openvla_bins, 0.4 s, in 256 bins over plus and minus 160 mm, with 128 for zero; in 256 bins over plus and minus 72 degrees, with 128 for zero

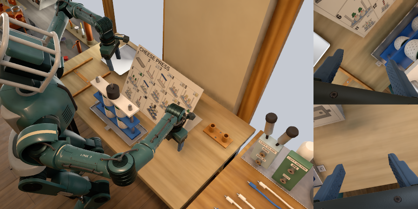R 68 163 1254, -1 63 78, 70 56 -44, 75. L -202 -203 1406, 12 66 74, -32 74 -60, 75. Base. Camera 1213, 0 -62 -78

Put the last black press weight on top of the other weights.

128 128 128 128 128 128 175 160 94 189 126 140 135 173 128 128 128
